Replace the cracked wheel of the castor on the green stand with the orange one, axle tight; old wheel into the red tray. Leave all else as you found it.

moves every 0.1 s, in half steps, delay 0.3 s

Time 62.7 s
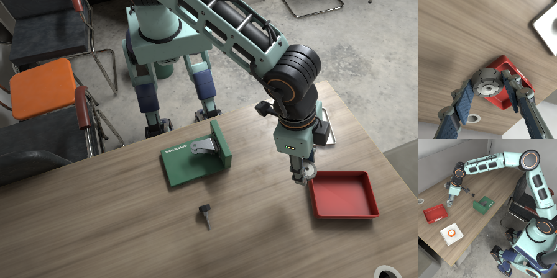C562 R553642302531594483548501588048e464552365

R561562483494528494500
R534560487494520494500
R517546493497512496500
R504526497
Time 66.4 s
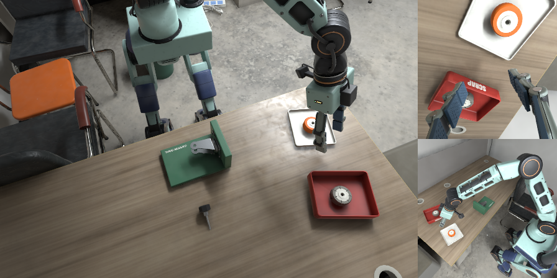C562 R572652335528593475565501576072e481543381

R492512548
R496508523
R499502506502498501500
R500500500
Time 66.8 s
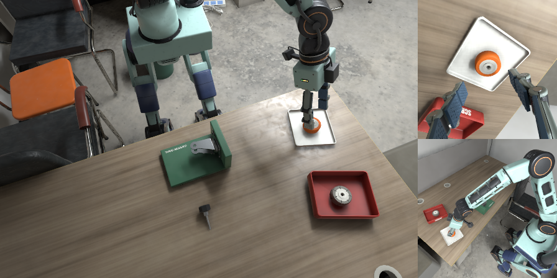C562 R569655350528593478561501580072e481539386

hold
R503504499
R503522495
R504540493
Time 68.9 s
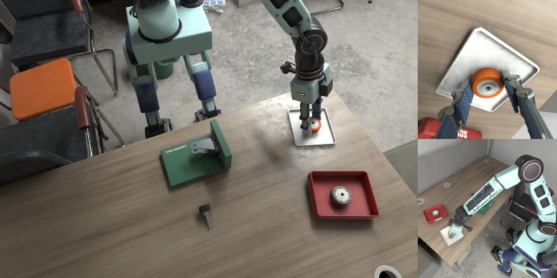C562 R570668350528594479560500580048e487544383

R492416498500494500500
R482410495501488503500
R454416488503480504500e422474501
R426434480503474504500e408478498
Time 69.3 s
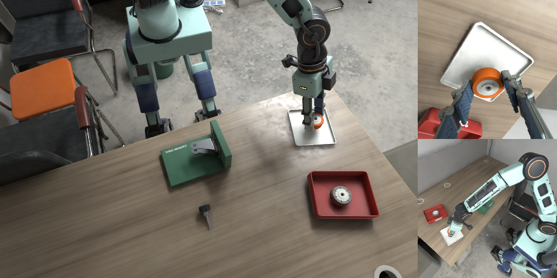C562 R570657349529594479559500581048e482540385

R401462473503474504500e405482498
R389484469503474504500
R385498469504474502500
R385502469504474502500
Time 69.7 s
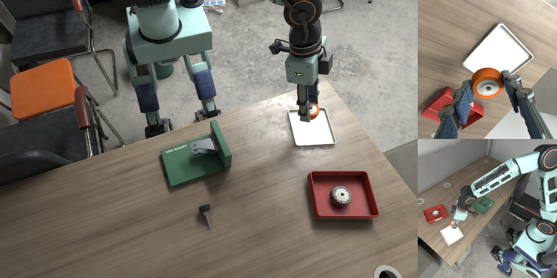C562 R555642345529594484544501590048e463534386

R383502468503474504500
R385502469502474501500
R385502469502476501500e407520495
R386502467502476501500
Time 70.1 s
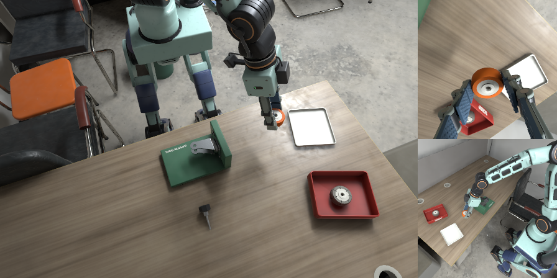C562 R530642338530595491526501597048e444534386

R384502466502474501500
R387502468502474501500
R387500470500476500500
R385500469501476498500
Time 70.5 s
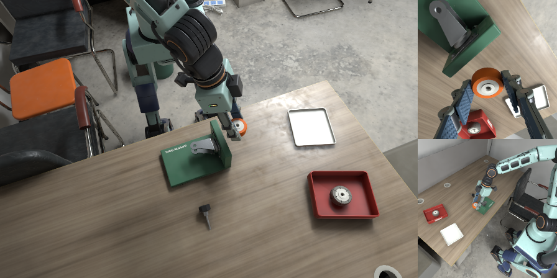C562 R509642332531595497510500600048e428537386

R385504469501474498500e428546499
R389510469501474498500e436550497
R397530471501474498500e445556488
R415552476501474498500e454560480
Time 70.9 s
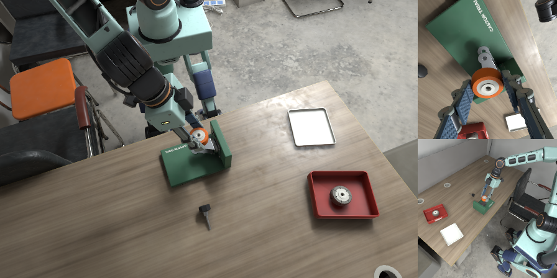C562 R481642324533594504488500599048e407547387

R457568488500478500500e471552473
R499570502500484500500
R528548511497490501500
R538522514
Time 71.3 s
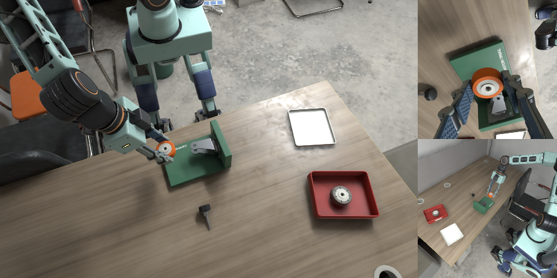C562 R463652319534594511470500595048e397560383

R540504515
R533500511
R519500506
hold
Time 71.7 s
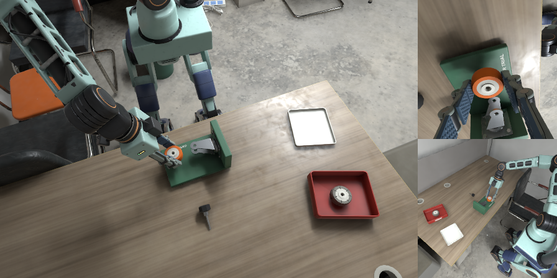C562 R470659321532594511466501594048e399561380

hold
hold
R511498504
R523498508
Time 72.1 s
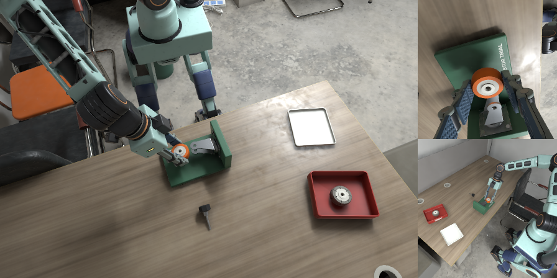C562 R473659322533594511466501594048e400561379

R526500510
R525500509
R526500507
R526500507
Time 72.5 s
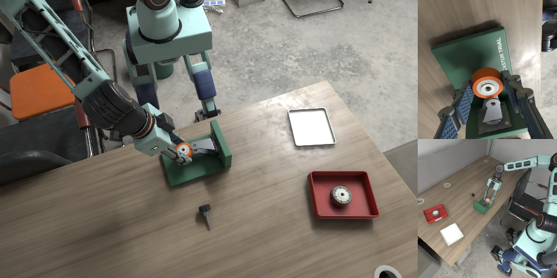C562 R476658323533594511466500594048e401560379

R521500507
R517500507
hold
hold
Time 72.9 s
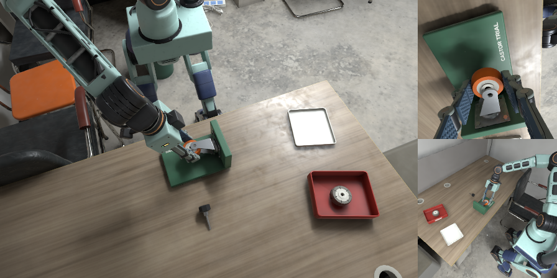C562 R481659325533594511466500594048e404558377

hold
hold
R500500500500500500517
hold
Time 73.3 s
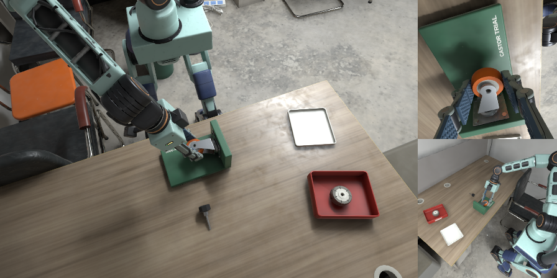C562 R483659326533594511466501594048e404558377

hold
hold
R500496500
R496474498
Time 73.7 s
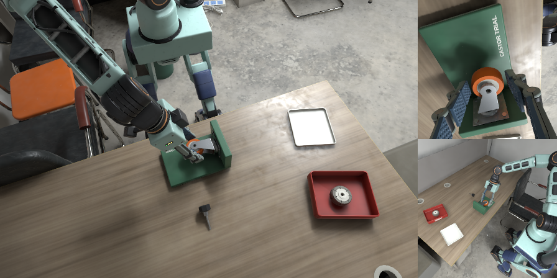C562 R483659326533594511466501594065e404558377

R491450495500504500490
R493440483498518504500
R498448467496538507500e522458526
R507470449492566507500
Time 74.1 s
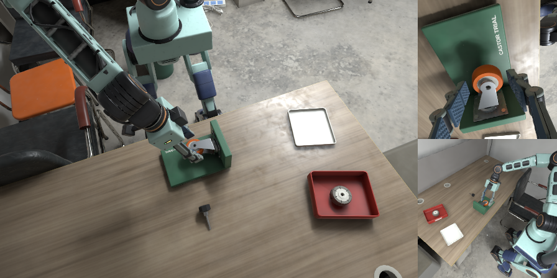C562 R482653325533594511467501594065e404556379

R514496437488586505500
R519510431486596501500
R519516431483596493500
R516518438482586488500
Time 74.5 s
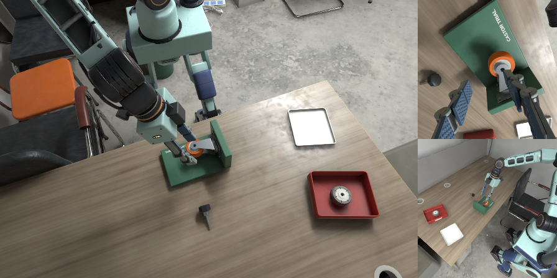C562 R482646317530595495503504600056e409548384

R514518446481576485500
R512516454482566483500
R509512466485550485500
R505512473487538486500
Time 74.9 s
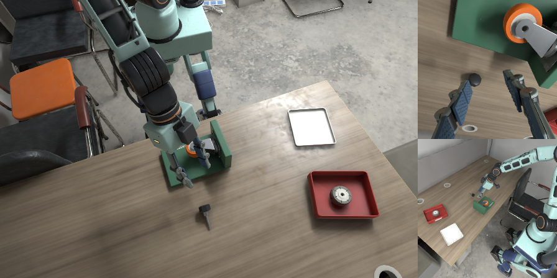C562 R486650303523592467565511575056e428537387

R504512475489534487500
R506512476490534485500
R508510477490532485500
R506506481491526488500
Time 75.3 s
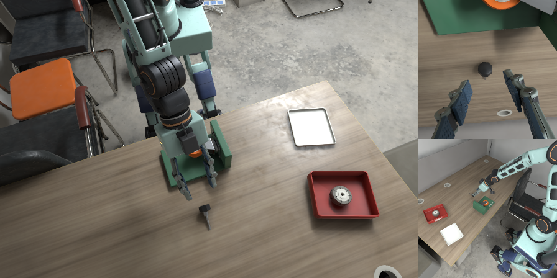C562 R488653296519585451588507546055e446533388

R502502488494514494500
hold
R498500499
R500500500500500500500
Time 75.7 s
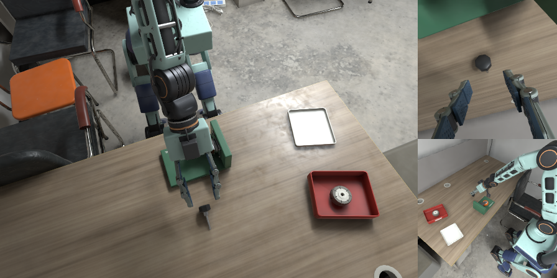C562 R490655291516580442596500527056e463533388

hold
hold
R502524496
R502546492500498500500
R503552490
